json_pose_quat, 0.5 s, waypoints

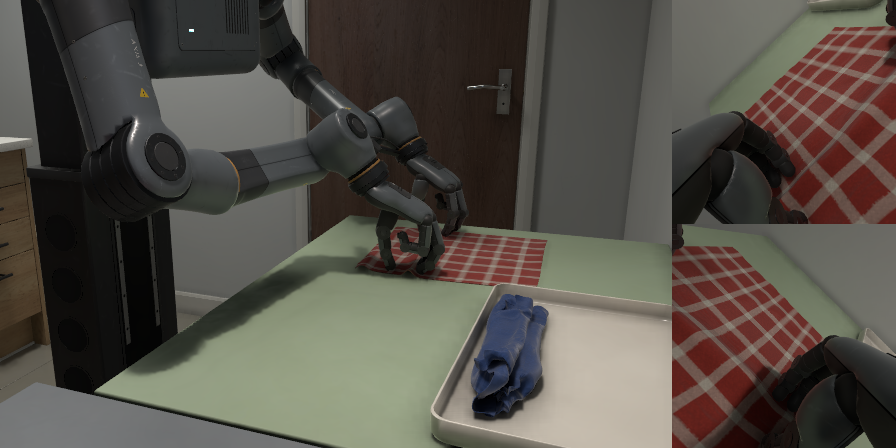R 396 81 17, 0 0 -100, 98 21 0, 31, tips 16 21 124, 25 68 125, 6 68 124, -13 40 67. L 390 307 17, 1 -1 -100, -99 15 -1, 32, tips 16 -19 124, 25 -69 125, 6 -68 124, -13 -40 67. Base. Camera 636 -839 333, -35 90 -26, 93 36 0
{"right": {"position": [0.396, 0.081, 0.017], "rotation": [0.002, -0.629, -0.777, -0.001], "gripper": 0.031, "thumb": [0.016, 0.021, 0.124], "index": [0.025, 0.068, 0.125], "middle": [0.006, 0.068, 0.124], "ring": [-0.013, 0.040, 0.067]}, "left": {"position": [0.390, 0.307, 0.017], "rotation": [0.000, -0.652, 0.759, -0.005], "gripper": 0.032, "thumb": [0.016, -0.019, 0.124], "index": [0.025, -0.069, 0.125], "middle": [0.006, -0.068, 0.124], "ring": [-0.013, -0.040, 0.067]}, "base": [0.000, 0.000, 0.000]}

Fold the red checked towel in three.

{"right": {"position": [0.397, 0.081, 0.013], "rotation": [0.001, -0.630, -0.777, -0.001], "gripper": 0.016, "thumb": [0.016, 0.027, 0.124], "index": [0.024, 0.059, 0.125], "middle": [0.006, 0.060, 0.124]}, "left": {"position": [0.391, 0.308, 0.012], "rotation": [0.000, -0.652, 0.758, -0.006], "gripper": 0.016, "thumb": [0.017, -0.028, 0.124], "index": [0.025, -0.059, 0.125], "middle": [0.006, -0.059, 0.124], "ring": [-0.013, -0.040, 0.066]}}
